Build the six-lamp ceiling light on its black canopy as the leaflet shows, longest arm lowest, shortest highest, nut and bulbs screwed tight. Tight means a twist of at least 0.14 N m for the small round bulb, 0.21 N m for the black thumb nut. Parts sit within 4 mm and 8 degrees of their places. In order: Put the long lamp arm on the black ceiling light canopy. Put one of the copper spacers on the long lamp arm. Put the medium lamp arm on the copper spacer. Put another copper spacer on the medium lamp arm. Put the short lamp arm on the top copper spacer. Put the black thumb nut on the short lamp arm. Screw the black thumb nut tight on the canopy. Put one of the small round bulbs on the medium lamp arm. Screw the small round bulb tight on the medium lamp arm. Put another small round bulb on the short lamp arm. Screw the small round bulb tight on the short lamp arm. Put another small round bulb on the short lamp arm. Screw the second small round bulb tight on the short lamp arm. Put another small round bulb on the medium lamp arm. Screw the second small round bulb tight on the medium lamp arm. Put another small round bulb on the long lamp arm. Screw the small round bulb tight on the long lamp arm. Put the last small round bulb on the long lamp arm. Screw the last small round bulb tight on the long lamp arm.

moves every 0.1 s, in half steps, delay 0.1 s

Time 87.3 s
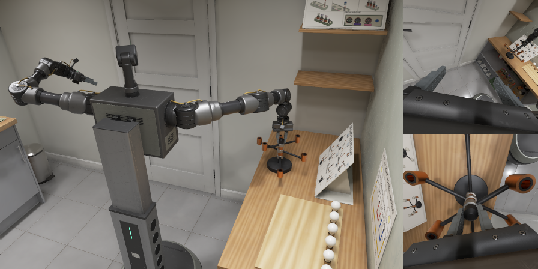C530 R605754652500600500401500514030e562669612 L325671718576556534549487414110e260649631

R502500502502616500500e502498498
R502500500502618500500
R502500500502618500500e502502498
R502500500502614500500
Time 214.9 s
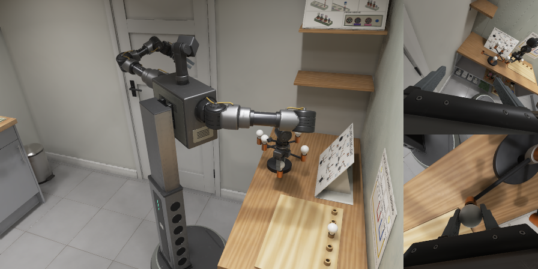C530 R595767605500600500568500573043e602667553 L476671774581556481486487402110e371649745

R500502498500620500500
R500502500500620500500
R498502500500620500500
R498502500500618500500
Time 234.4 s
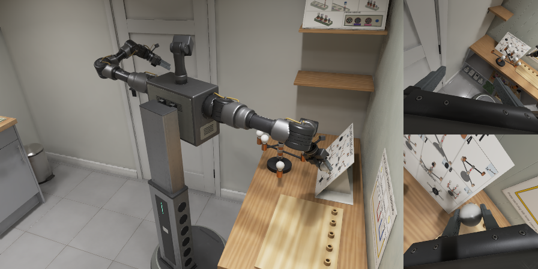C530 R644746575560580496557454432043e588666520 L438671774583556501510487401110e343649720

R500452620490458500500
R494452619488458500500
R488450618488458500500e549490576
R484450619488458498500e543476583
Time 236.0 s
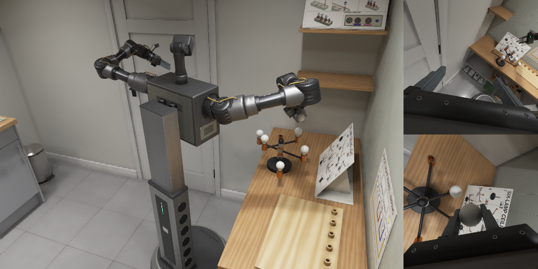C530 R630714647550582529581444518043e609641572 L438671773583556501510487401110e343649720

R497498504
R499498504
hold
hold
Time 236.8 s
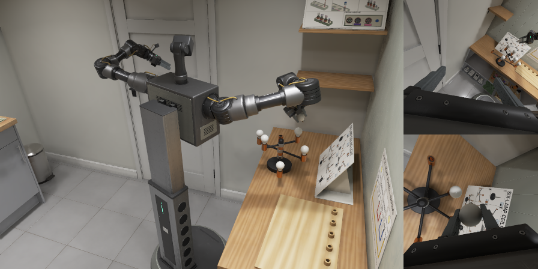C530 R630714649549583528581445520043e609641572 L438671774583556501510487401110e343649720

R463450609466454528500e479430620
R467452612461452531500e465426640
R472458605463454532500e453440650
R474468597468456531500e441460660
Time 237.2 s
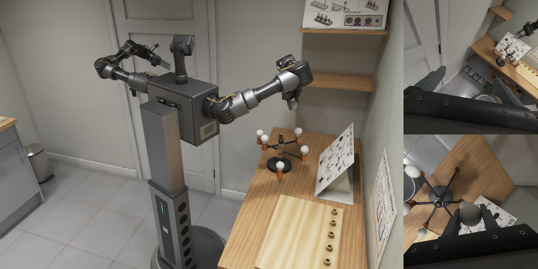C530 R623704671522596518577472558043e605629595 L437671774583556501510487401110e343649720

R479500588473460523500
R485542579480464519500
R490580565488470512500
R495600546493478505500
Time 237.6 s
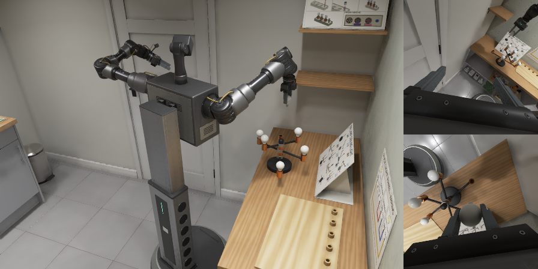C530 R618707689502600503560497580043e593627628 L437671774583556501510487401110e343649720

R499608528498486502500
R501608516500492500500
R500608510500496500500
R500606508500496500500
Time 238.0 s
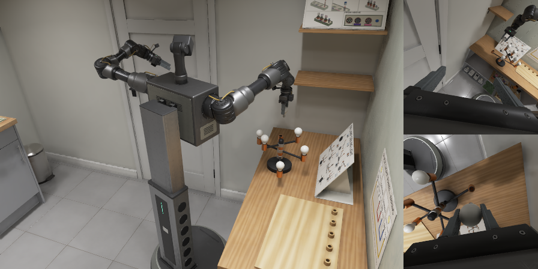C530 R617730695500600500551500586043e590642640 L438671774583556501510487401110e343649720

R499606506
R499602504
R502588502
R500568500
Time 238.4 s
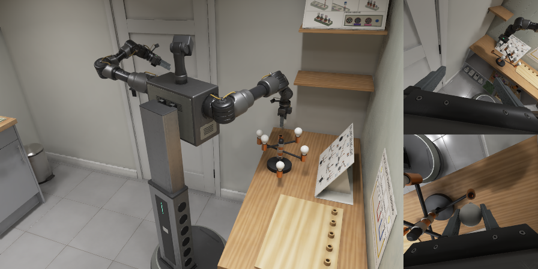C530 R617752697500600499550501587043e590657644 L437671774583556501510487401110e343649720

R500540498
R500520500
R500506500
R500500500500498500500
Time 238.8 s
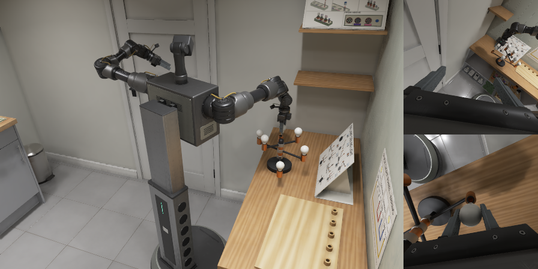C530 R617760697500600500550500587043e589665646 L437671774583556501510487401110e343649720

hold
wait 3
R500500500
R500500498
hold
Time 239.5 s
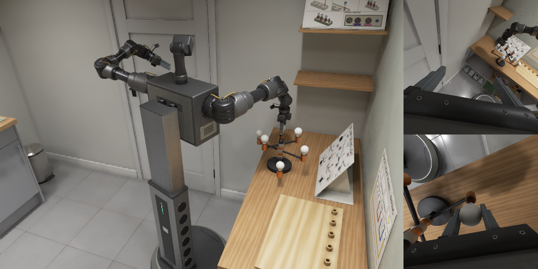C530 R617760697500600500549500587043e589665646 L437671774583556501510487401110e343649720

hold
hold
hold
R500500500500496500500
R498500502500490500500
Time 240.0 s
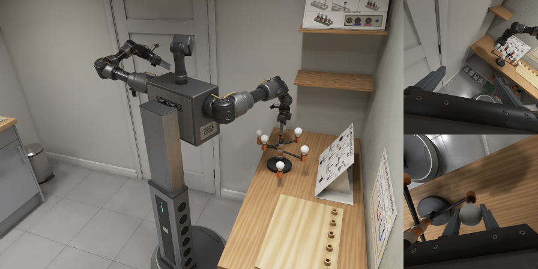C530 R617760696500600500549500587043e589665646 L437671774583556501510487401110e343649720

R495502503500482500500
R495504503502478500500
R498508502502480500500
R498510502500482500500
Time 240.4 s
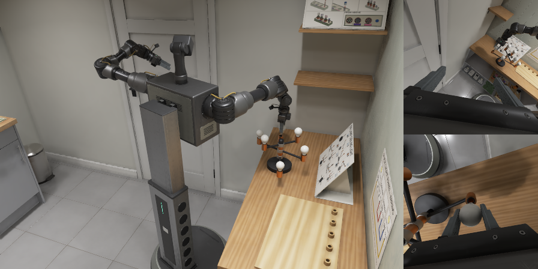C530 R616760697500600500539500592043e589664646 L437671774583556501510487401110e343649720

R497510504500484500500
R498510502500488500500
R498512500
R498512500
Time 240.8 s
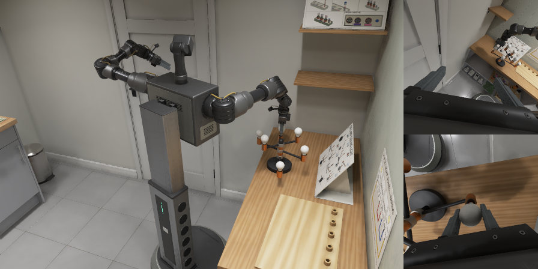C530 R616762697500600500528500596043e588665647 L437671774583556501510487401110e343649720

R500512500
R500512498
R500512498
R500510500
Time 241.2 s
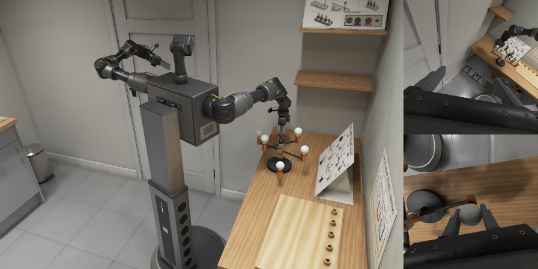C530 R616765698500600500528500596043e588667647 L437671774583556501510487401110e343649720

R500510500
R500506498
R500500498
hold
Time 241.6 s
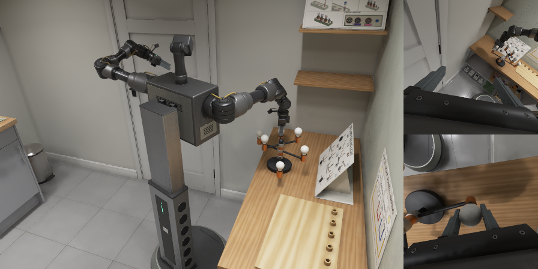C530 R616766698500600500528500596043e587668648 L437671774583556501510487401110e343649720

hold
hold
hold
hold
R501500496500532500500
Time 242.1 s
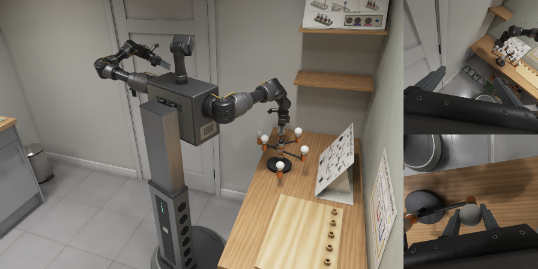C530 R616766698500600500528500596043e587668648 L437671774583556501510487401110e343649720

R501500496500566500500
R499500496500594500500
R499500494500610500500
R499500494500616500500
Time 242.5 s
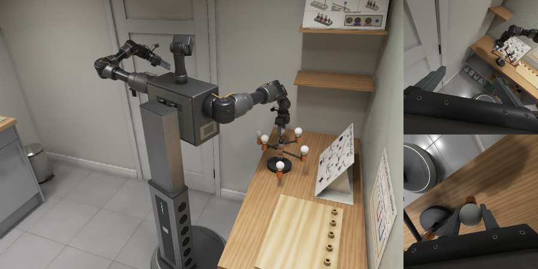C530 R616766698500600500571500570043e588671647 L437671774583556501510487401110e343649720

R497500493500620500500
R497502495500622500500
R497502495500620502500
R495500495498618502500
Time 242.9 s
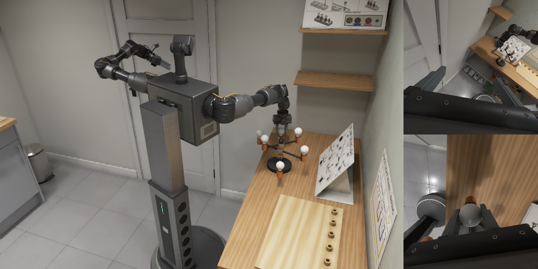C530 R615767698500600501600500491043e587675647 L438671774583556501510487401110e343649720

R495502495498620502500
R495502495500618502500e500506498
R496502497500618500500e503496494
R496502497500620500500
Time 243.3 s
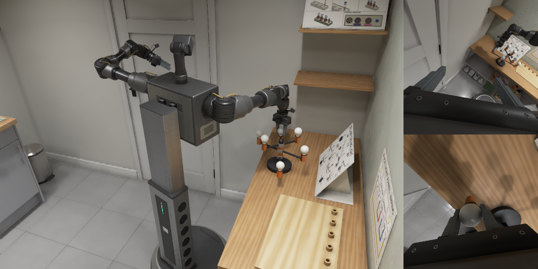C530 R615767698500600500558500418043e586678648 L438671774583556501510487401110e343649720

R496500497500620502500e495504503
R496502499500622502500e495500503
R498502500500618500500
R498500500500620500500e498502502
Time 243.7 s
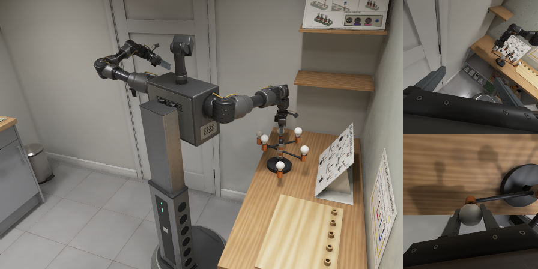C530 R615767698500600500475500403043e585678648 L438671774583556501510487401110e343649720

R500502500500620500500e498498502
R500502500500620500500e497498504
R500500500500620500500e495502503
R502502500500618500500e497500504
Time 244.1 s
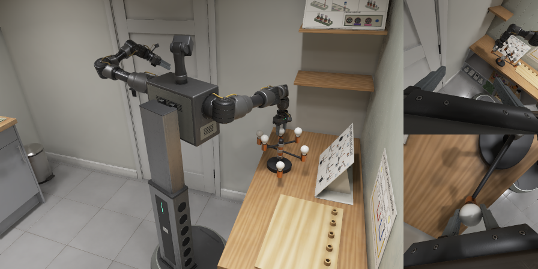C530 R615767698500600500409500458043e585678649 L437671774583556501510487401110e343649720

R502502500500616500500e497500504
R502500500500618500500e496502501
R504502499500620500500e498502502
R504502499500618500500e500500500
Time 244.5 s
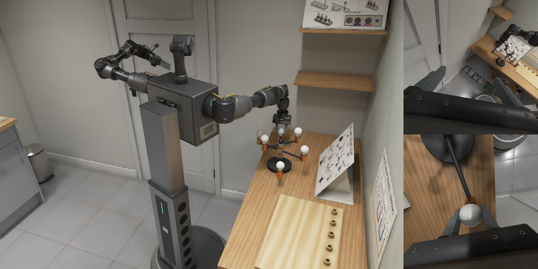C530 R615767698500600500409500541043e584679650 L437671774583556501510487401110e343649720

R504500499500614500500e500500500
R504500499500586500500
R504500499500554500500
R504500499500526500500
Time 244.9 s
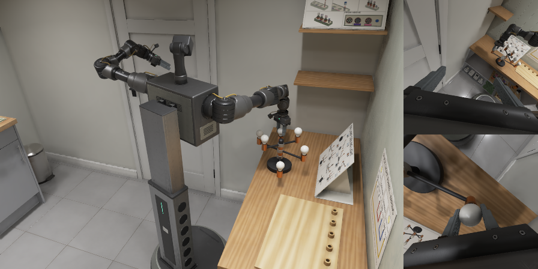C530 R615767698500600500458500591043e583679650 L437671774583556501510487401110e343649720

hold
hold
R502500498500500500511
hold
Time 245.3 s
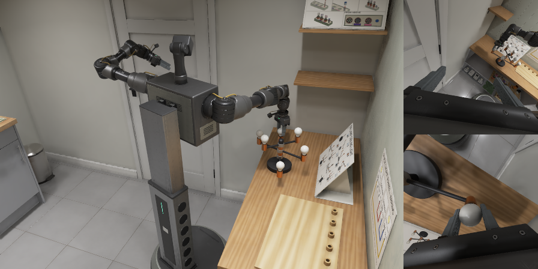C530 R615767698500600500465500594043e583679650 L437671774583556501510487401110e343649720

hold
R502500500
R500500500500494500500
R498500500500470500500
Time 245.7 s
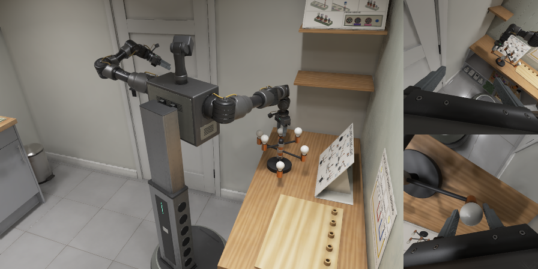C530 R616767698499600500465500594054e583680650 L438671774583556501510487401110e343649720

R500500500500442498500
R500500500500418498500
R500500498500400500500
R500498500500394500500e512474492
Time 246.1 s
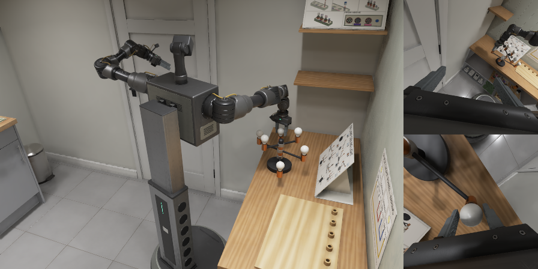C530 R616767698500600500426500567054e585678649 L438671774583556501510487401110e343649720

R500498500500394500500
R498500498500392500500
R498500500500392500500e505488497
R500500500500390500500e500494498
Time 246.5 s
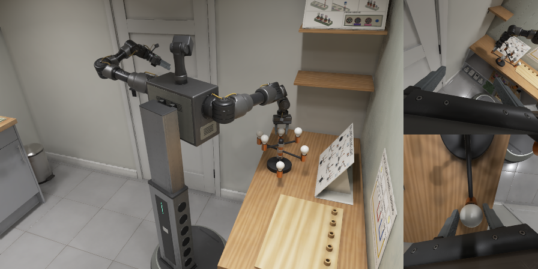C530 R615767698500600500400500494054e587673648 L437671774583556501510487401110e343649720

R500500500500392500500e500500500
R500500500500392500500
R500500498500392500500e502502500
R500498500500392500500
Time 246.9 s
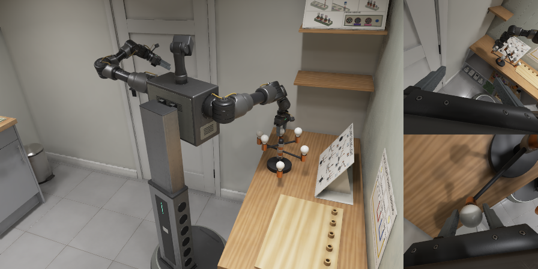C530 R615767698500600500434500425054e587672648 L438671774583556501510487401110e343649720

R500500498500392500500e502500500
R500500500500394498500e502504498
R500502500500392500500e498506502
R502500500500392500500e498502502
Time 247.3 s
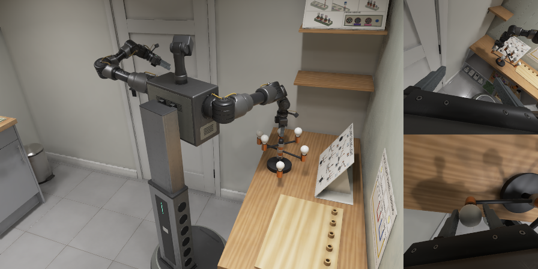C530 R615767698500600500508500400054e587672647 L437671774583556501510487401110e343649720

R500498500500392500500
R500500498500392498500e505498497
R500500500500396500500
R500502498500420500500e502504500
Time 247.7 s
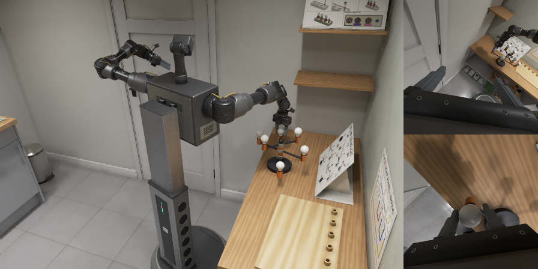C530 R615767698500600500576500435054e587672647 L437671774583556501510487401110e343649720

R500498500500448500481
R500500498500476500500
hold
hold
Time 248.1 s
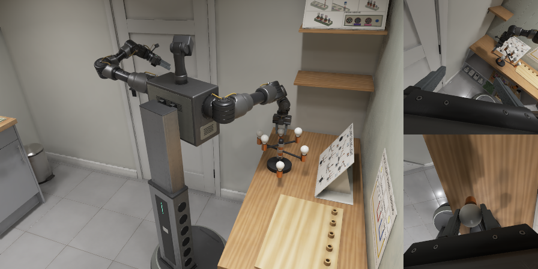C530 R615767698500600500593500464043e587672647 L437671774583556501510487401110e343649720

hold
hold
R500500500500530500500
R500500500500564500500
R500500500500592500500
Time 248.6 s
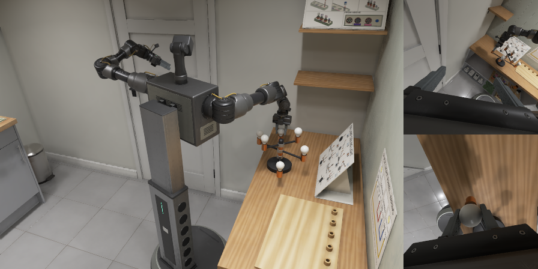C530 R615767698500600500587500451043e587672647 L437671774583556501510487401110e343649720

R500500500500608500500
R500500500500614500500
R498500500500616500500
R498500500500616500500
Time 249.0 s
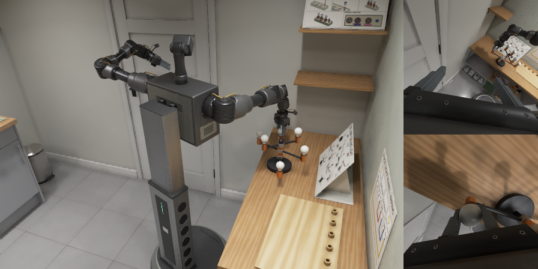C530 R615767698500600500526500404043e586677648 L437671774583556501510487401110e343649720

R498500500500616502500e493504503
R498500500500614500500
R498500500500616500500e498500498
R498500498500614500500e502498498
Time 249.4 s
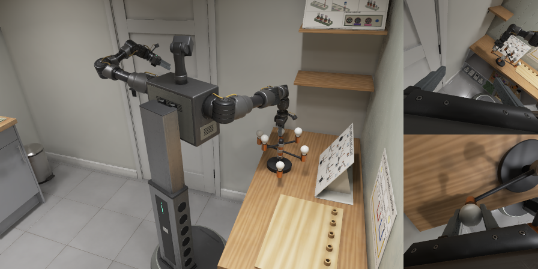C530 R615767698500600500444500417043e584679649 L437671774583556501510487401110e343650720

R498500498500616500500e502500498
R498500498500616500500e500502500
R498500500500616500500e498500502
R498500500500616500500e498498498
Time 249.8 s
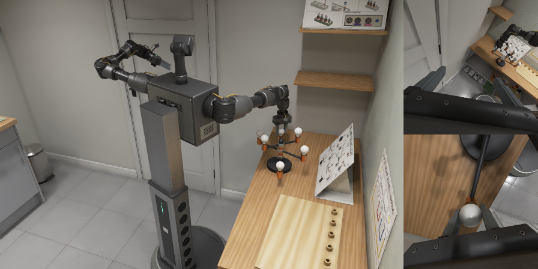C530 R615767698500600500401500487043e584679649 L438671774583556501510487401110e343649720

R498500498500614500500
R498500498500600500500e500502498
R498500498500582500500
R498500500500566500500e501496496
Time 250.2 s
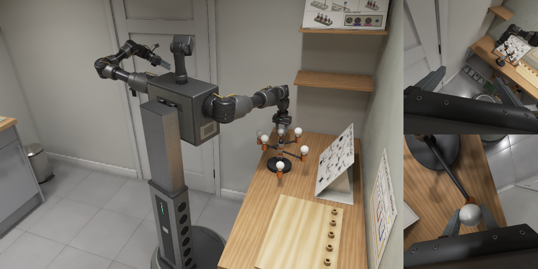C530 R615767698500600500420500560043e584679649 L438671774583556501510487401110e343649720

R498500500500552500500
R498500500500540500500
R498500500500530500500
R498500500500518500500
